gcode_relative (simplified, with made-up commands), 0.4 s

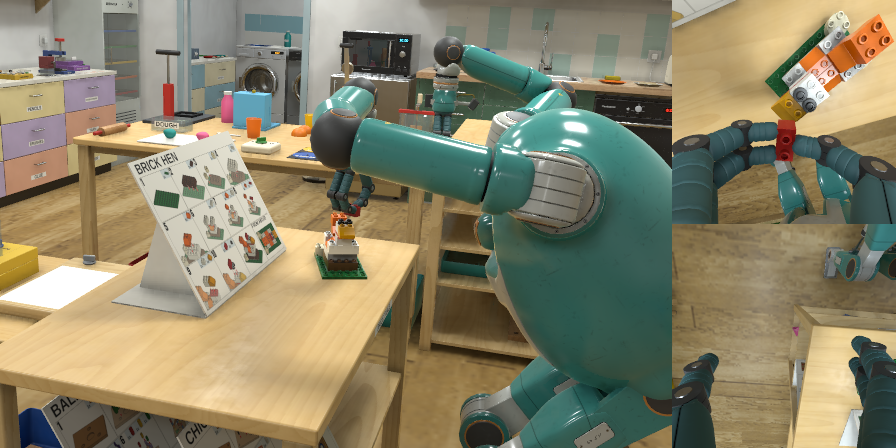R 248 -462 944, 0 0 -100, 0 100 0, 126, tips 0 -75 146, 12 74 147, -12 74 147. L 421 -97 865, 0 2 -100, -50 -87 -2, 11, tips 0 15 128, 12 -12 130, -12 -13 130. Base. Camera 286 1335 1251, 11 -95 -28, -99 -13 5

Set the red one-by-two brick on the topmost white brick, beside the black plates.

T2 G91 G1 X15.6 Y-39.3 Z-4.2 A0.4 B-0.3 C33.9 S0.0
